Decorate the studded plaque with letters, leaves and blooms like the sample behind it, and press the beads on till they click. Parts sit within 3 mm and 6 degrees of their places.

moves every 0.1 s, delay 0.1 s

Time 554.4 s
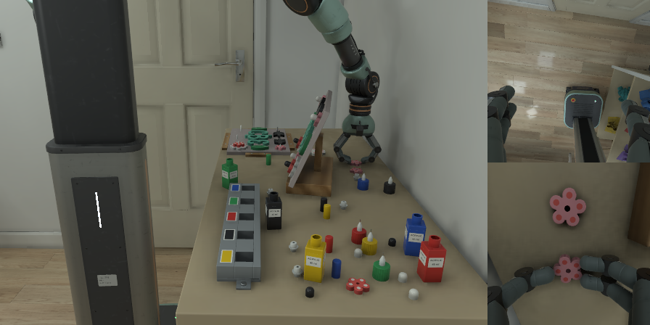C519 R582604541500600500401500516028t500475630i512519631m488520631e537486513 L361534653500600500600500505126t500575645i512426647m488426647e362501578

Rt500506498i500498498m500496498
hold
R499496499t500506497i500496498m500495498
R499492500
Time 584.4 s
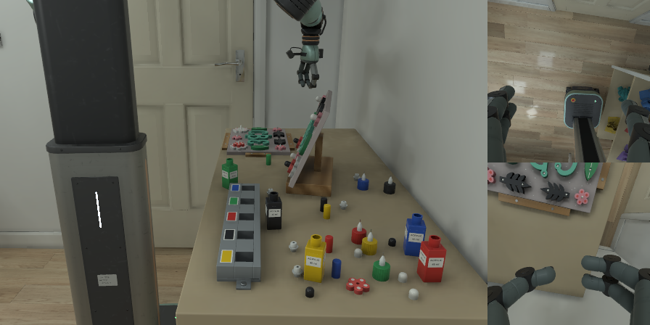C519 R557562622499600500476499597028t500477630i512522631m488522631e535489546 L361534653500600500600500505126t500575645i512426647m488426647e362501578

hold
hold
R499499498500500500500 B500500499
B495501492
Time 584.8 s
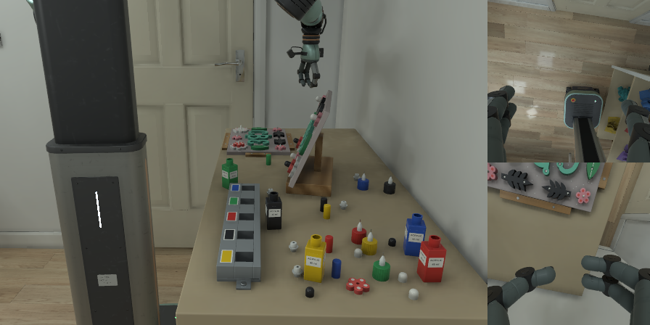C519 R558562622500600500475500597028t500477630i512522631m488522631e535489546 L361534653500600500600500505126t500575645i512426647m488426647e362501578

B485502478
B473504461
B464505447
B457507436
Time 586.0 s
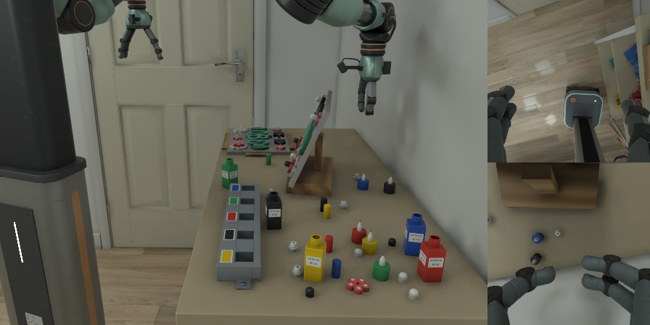C519 R579561512500600501517499599028t500477630i512522631m488522631e528489454 L413533622500600500593500463126t500575645i512426647m488426647e383501554

B494499490
B488495482
B477492465
B465489449
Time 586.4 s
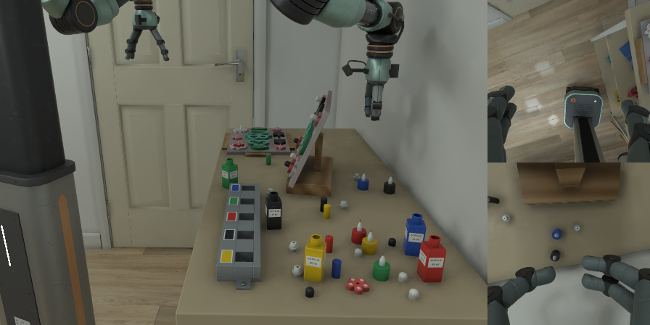C519 R580562501500600500522500598028t500477630i512522631m488522631e525490443 L420535619500600499591500458126t500575645i512426647m488426647e386501551

B457487437
B451486430
B449486427
R498498503 B451487429
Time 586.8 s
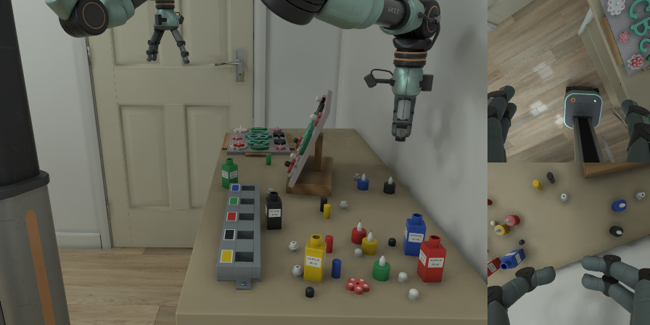C519 R581562451500600500539500592028t500477630i512522631m488522631e517489404 L443533594500600500582500443126t500575645i512426647m488426647e397502534

B456488434
B463490444
B471491455
B482494471
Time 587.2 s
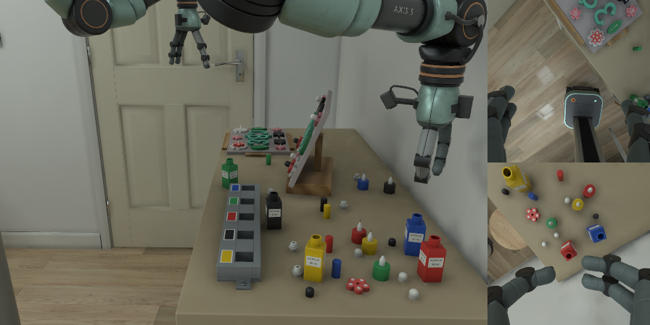C519 R569562395500600500557500582028t500477630i512522631m488522631e496489360 L464534564499600500569500428126t500575645i512426647m488426647e408501513

hold
hold
hold
hold
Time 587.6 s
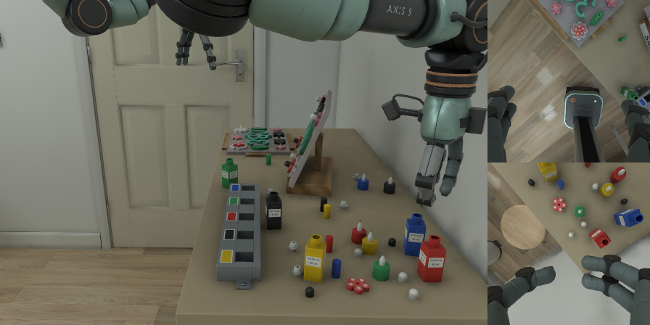C519 R566562385500600501560499580028t500477630i512522631m488522631e493489356 L467533557500600500566501425126t500575645i512426647m488426647e409501511

hold
hold
hold
hold
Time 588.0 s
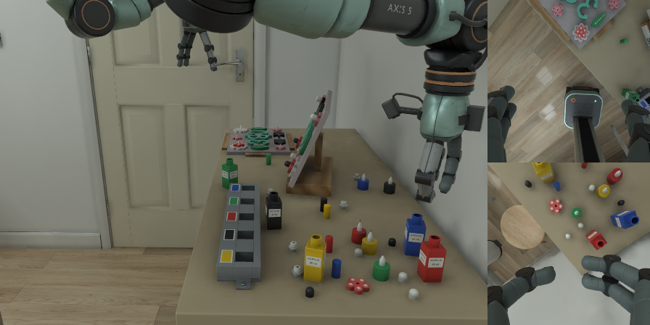C519 R567562386500600500559500580028t500477630i512522631m488522631e494489356 L467534559500600500567500425126t500575645i512426647m488426647e409501511

hold
hold
hold
R496500500500497500500t500493500i500507500m500507500
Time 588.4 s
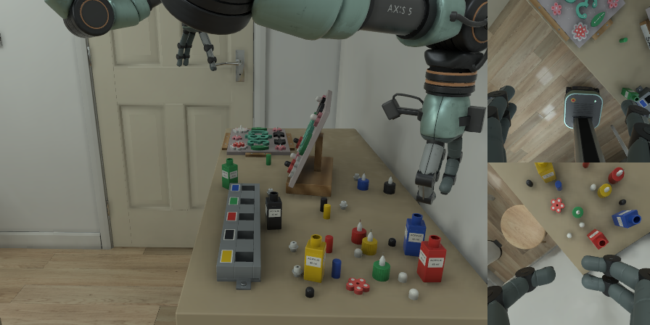C519 R567562386500600500559500580028t500477630i512522631m488522631e494489356 L467534559500600500567500425126t500575645i512426647m488426647e409501511

R493503500500493500500
R486511502500488500500
R479521505500484500500
R473533509500482500500
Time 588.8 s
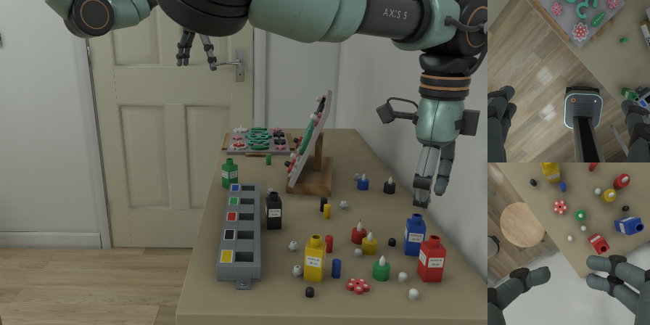C519 R564564386500600500551500586040t500471629i512528631m488528631e492490355 L467534558500600500567500425126t500575645i512426647m488426647e409501510

R470542511500481500500
R470546511500483500500
R473547510500485499500
R478542509500488499500
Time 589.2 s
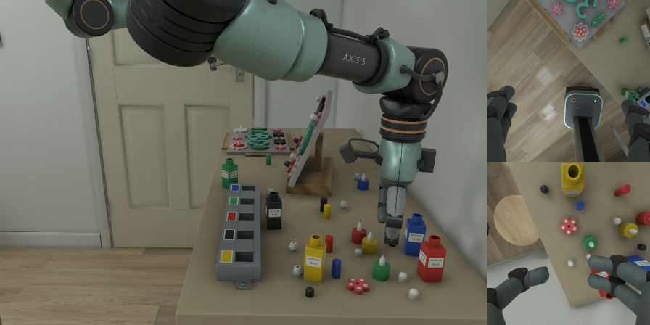C519 R553580390500600500528500596042t500470629i512529631m488529631e484498357 L467534558500600500567500425126t500575645i512426647m488426647e409501511

R483534507500491500500
R489522505500495500500
R494512503
R497505501
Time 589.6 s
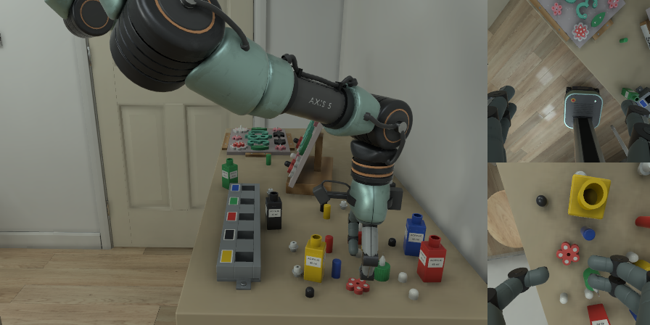C519 R546596394500600500515500599042t500470629i512529631m488529631e479506364 L467534558500600500567500425126t500575645i512426647m488426647e409501510

R498501500
hold
hold
hold
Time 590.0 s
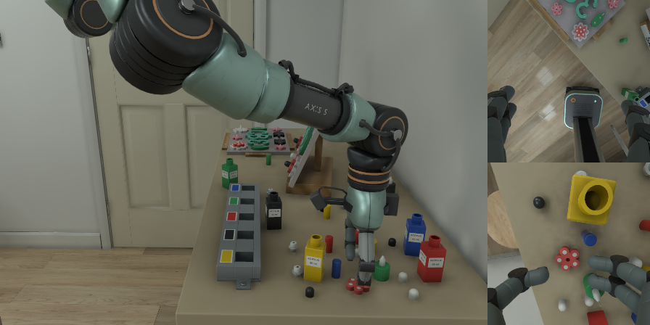C519 R546597394500600500515500599042t500470629i512529631m488529631e479506365 L467534558500600500567500425126t500575645i512426647m488426647e409501510

hold
R499498499
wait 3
R498503500
R498507500500499500500
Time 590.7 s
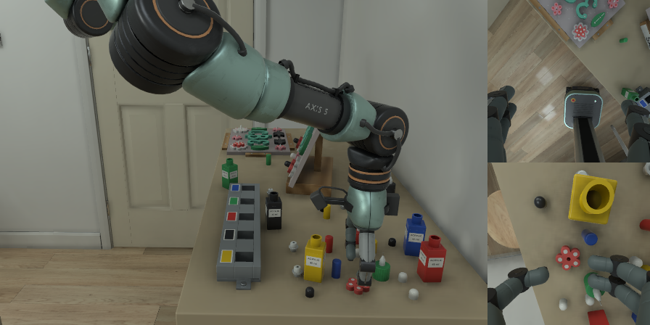C519 R546597393500600500515500599042t500470629i512529631m488529631e479506364 L467534558500600500567500425126t500575645i512426647m488426647e409501510

R498509500
R499509500
R499509501
R499509501
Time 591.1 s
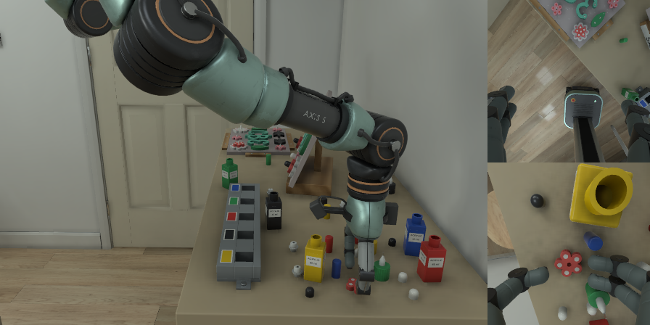C519 R546601393500600500514500599042t500470629i512529631m488529631e479507367 L467534558500600500567500425126t500575645i512426647m488426647e409501510

R499507500
R499504500
hold
R498500500
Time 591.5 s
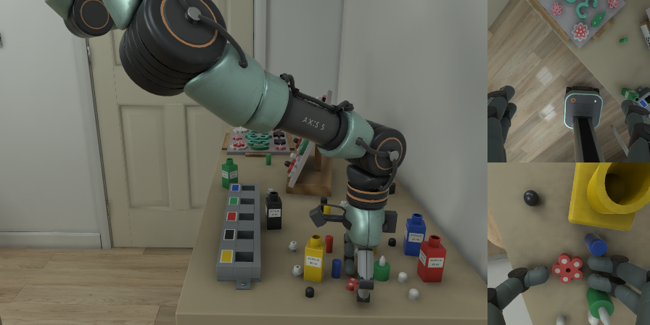C519 R546604394500600500514500599042t500470629i512529631m488529631e480507370 L467534558500600500567500425126t500575645i512426647m488426647e409501510

hold
hold
Rt500506500i500495500m500495500
Rt500507500
Ri500494500m500495500
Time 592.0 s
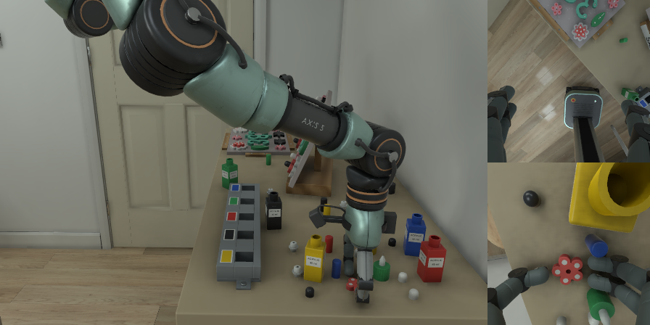C519 R546605394500600500514500599040t500471630i512528631m488528631e480508370 L467534558500600500567500425126t500575645i512426647m488426647e409501510

Ri500494500m500495500
Ri500494500m500495500
Rt500497500i500499500m500499500
R499499499t500499499i500499499m500499499
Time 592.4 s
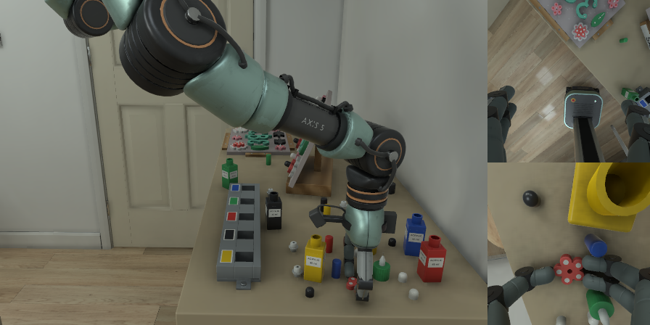C519 R546604394500600500514500599029t500475630i512522632m488522631e480507370 L467534558500600500567500425126t500575645i512426647m488426647e409501510

Rt500502498i500499498
Rt500502499i500498499m500498499
R499495500t500503499i500496499m500497499
R498490500t500504499m500496499
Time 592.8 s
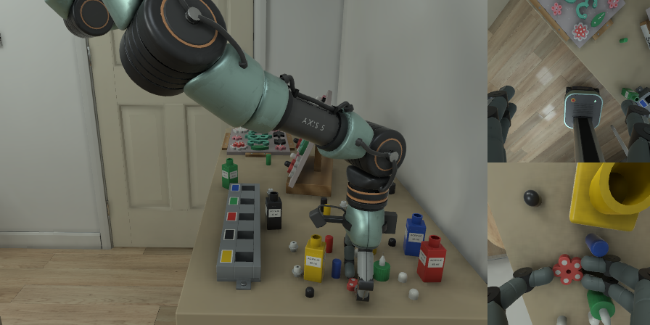C519 R546605393500600500514500599029t500475629i512521630m488521630e480507370 L467534558500600500567500425126t500575645i512426647m488426647e409501510

R498482500i500495499m500496499
R499473500t500506498i500495498m500495499
R500460500i500494498
R500449501t500507498
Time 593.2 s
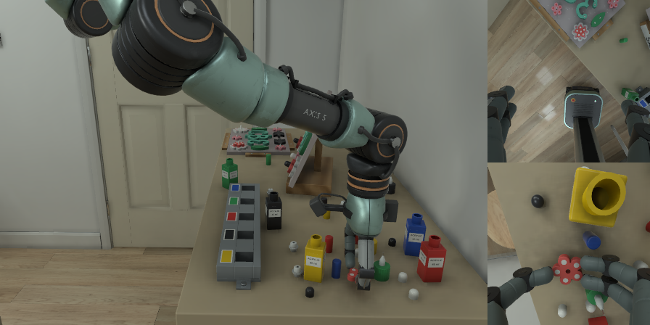C519 R546598393500600500514500599029t500475629i512520631m488521631e479506365 L467534558500600500567500425126t500575645i512426647m488426647e409501510

R500442502m500495498
R501439503
R503439506500498500500
R505439509500495500500
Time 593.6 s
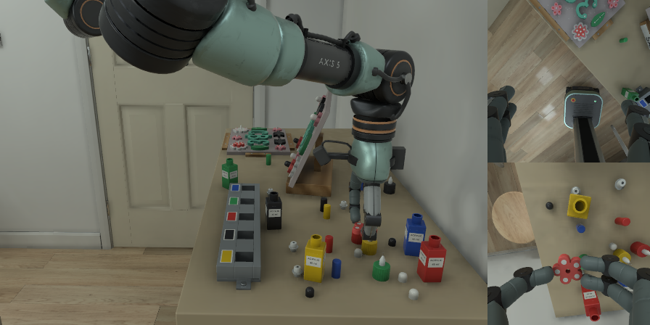C519 R546576394500600500514500599029t500475630i512520631m488521631e481497352 L467534558500600500567500425126t500575645i512426647m488426647e409501510

R506441512500491501500
R505446512500489501500
R504453511500488500500
R502461508500489500500
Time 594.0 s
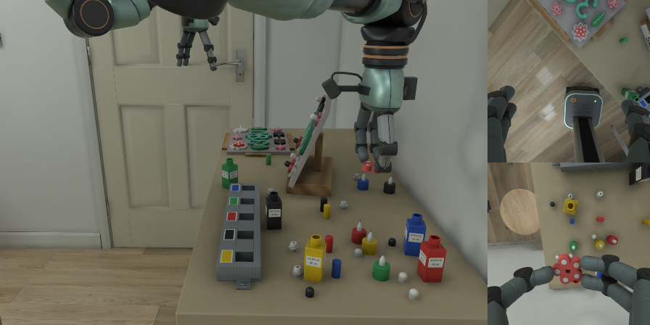C519 R549552399500600500503500600029t500475630i512520631m488521631e489485346 L467534558500600500567500425126t500575645i512426647m488426647e409501511

R501473505500491500500 L498499499
R500483503500494500500
hold
R498497500
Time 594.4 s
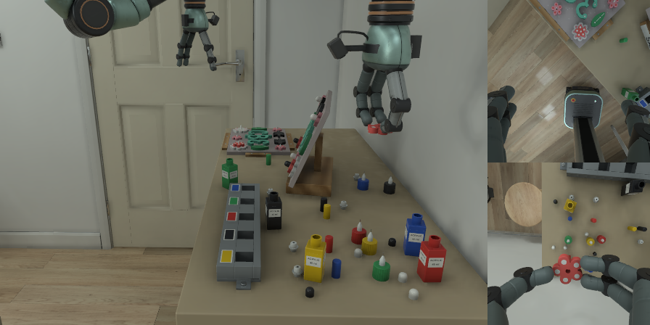C519 R551540401500600500490500599029t500475630i512520631m488521631e493479345 L467534558500600500567500425126t500575645i512426647m488426647e409501510

hold
hold
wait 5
B501501502
R497499500 B505503509
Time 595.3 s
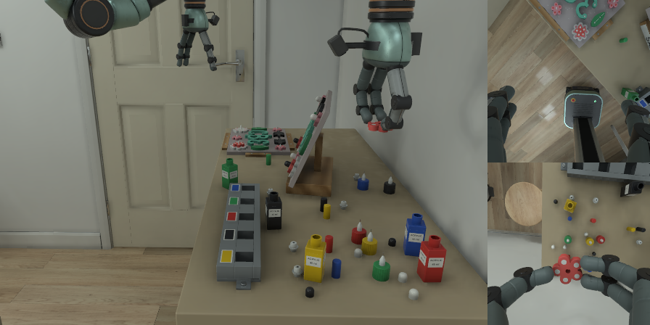C519 R550540401500600500489500599029t500475630i512520631m488521631e493479345 L467534558500600500567500425126t500575645i512426647m488426647e409501510

B512507520
B519512532
B526516542
B531520552
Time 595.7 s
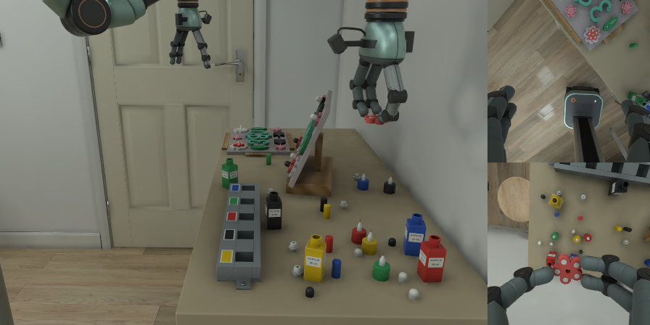C519 R553540417500600500483500599029t500475630i512520631m488521631e499479355 L460533568500600500571501430126t500575645i512426647m488426647e406501516

B536523561
B539526568
B543529574
B544530577
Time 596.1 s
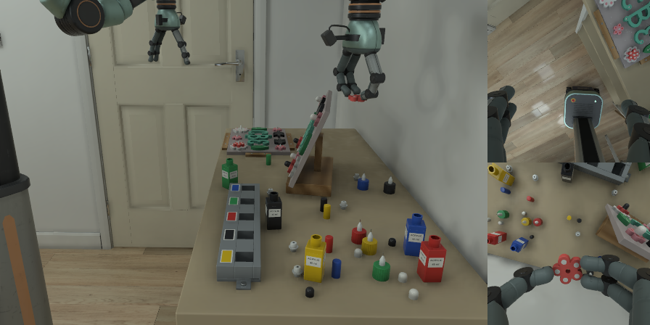C519 R557540465500600500466500594029t500475630i512520631m488521631e513479392 L438534597499600500583500444126t500575645i512426647m488426647e395501534

B547532583
B547533583
B548533584
R498498499 B547533583
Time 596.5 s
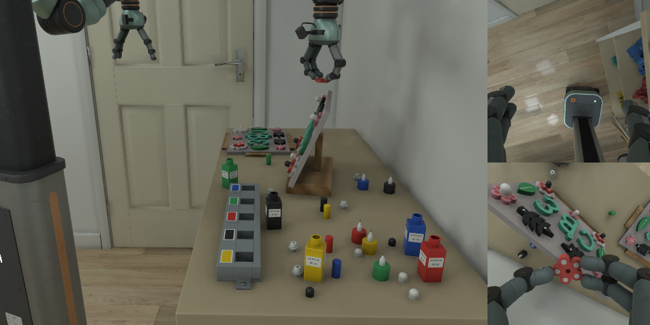C519 R548540526500600500445500583029t500475630i512520631m488521631e523479443 L401534626500600500594500465126t500575645i512426647m488426647e375501555

B546531580
B544529575
B541527571
Rt500507496i500495498 B536524563
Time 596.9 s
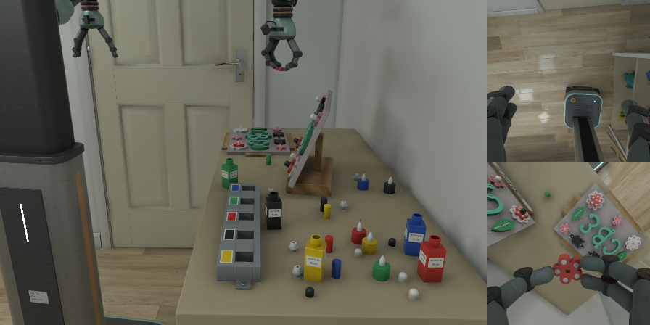C519 R526540581500600500427501569029t500475630i512520631m488521631e521478495 L361534646500600499599500487126t500575645i512426647m488426647e351501570

B531521555
B526517545
B520513535
B514509524
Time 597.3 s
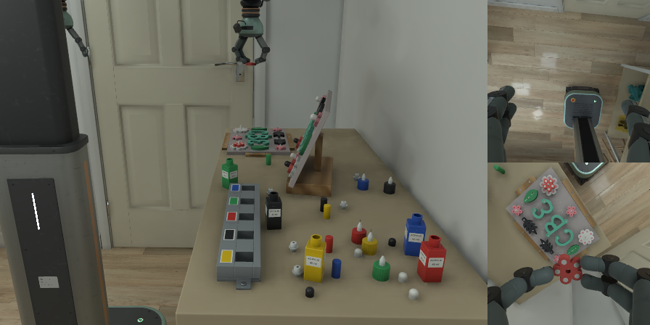C519 R504540615501600500418501557029t500475630i512520631m488521631e512478531 L331534654500600499600500502126t500575645i512426647m488426647e332501577

B507504513
hold
hold
hold
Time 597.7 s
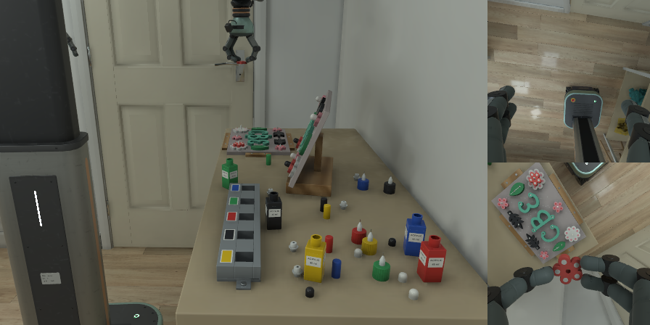C519 R500540621501600500416501554029t500475630i512520631m488521631e508478541 L325534654500600500600500505126t500575645i512426647m488426647e326501579

hold
hold
hold
hold
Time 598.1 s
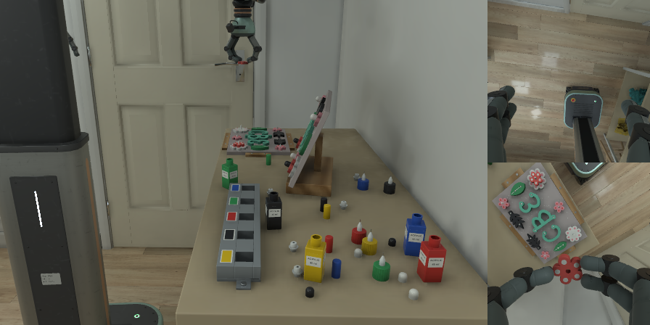C519 R500540621500600500416500554029t500475630i512520631m488521631e508479542 L325534654500600500600500505126t500575645i512426647m488426647e326501579

hold
hold
hold
R499503499500498500500
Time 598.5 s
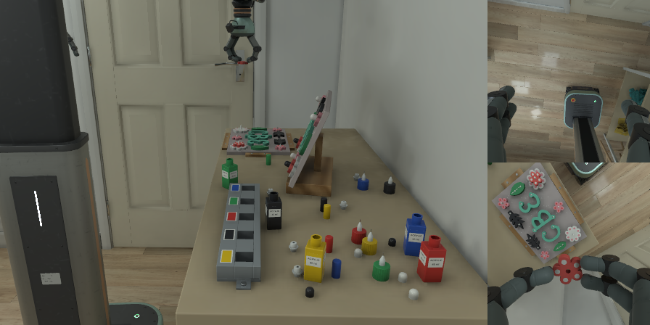C519 R500540621500600500416500554029t500475630i512520631m488521631e508479542 L325534654500600500600500505126t500575645i512426647m488426647e326501579

R498509500500496500500
R498519501500493499500
R499528502500491499500
R497540503500490499500
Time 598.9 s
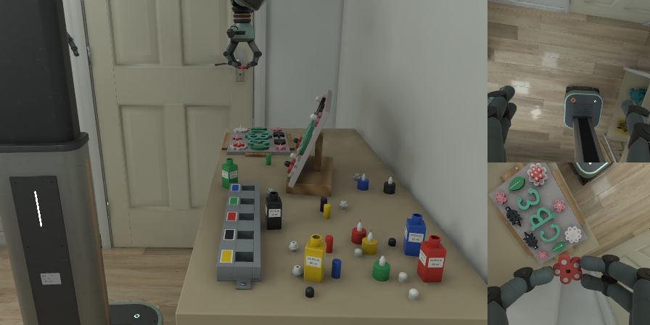C519 R500546622501600500412501548029t500475630i512520631m488521631e505483542 L325534654500600500600500505126t500575645i512426647m488426647e326501579

R496549504500490499500
R494555504500492498500
R495556503501495498500
R495557501
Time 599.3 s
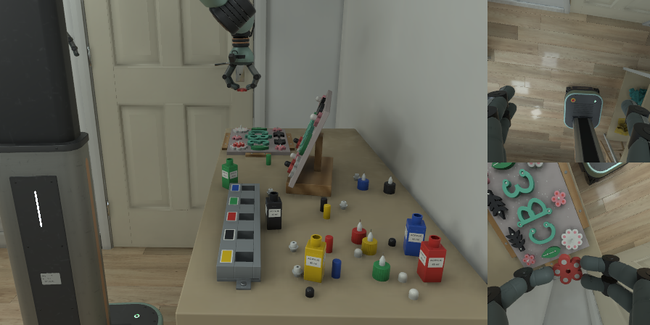C519 R498567624502600499407502536029t500475630i512520631m488521631e493498544 L325534654500600500600500505126t500575645i512426647m488426647e326501579

R498553499
R499546499500500499500
R499534499
R499522499
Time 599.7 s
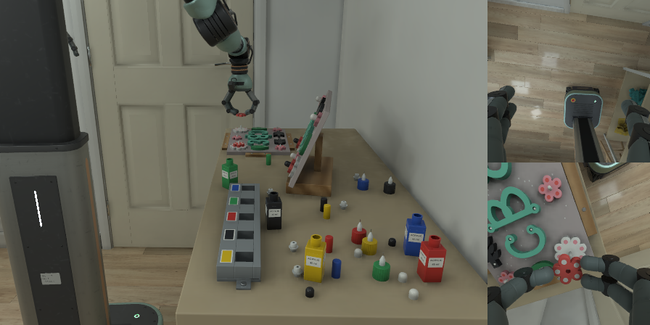C519 R498588624503600499406503535029t500475630i512520631m488521631e481506549 L325534654500600500600500505126t500575645i512426647m488426647e326501579

R499513498
R500505499
hold
hold
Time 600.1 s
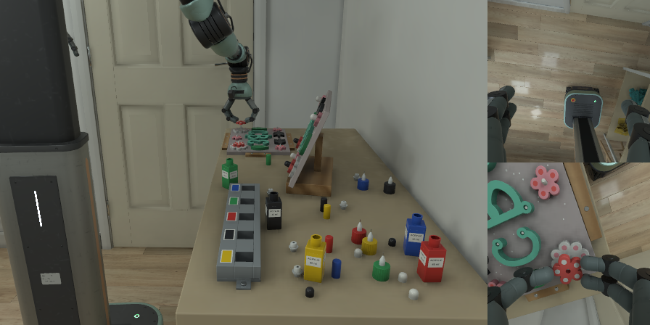C519 R498594624503600500406503535029t500475630i512520631m488521631e478508551 L325534654500600500600500505126t500575645i512426647m488426647e326501579

hold
hold
hold
R499498500
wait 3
R499500499
R499502499500500501500
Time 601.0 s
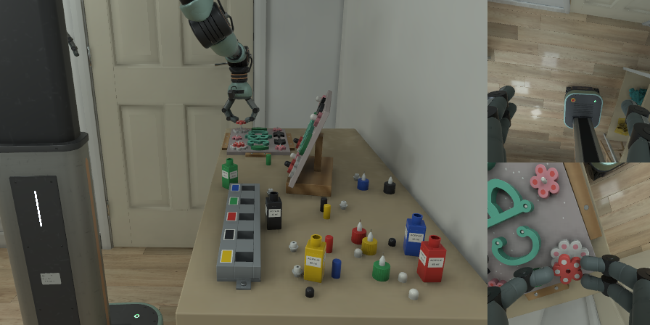C519 R498594624503600500406503535029t500475630i512520631m488521631e478508552 L325534654500600500600500505126t500575645i512426647m488426647e326501579

R499503499
R499502499
R498502499
R499501499
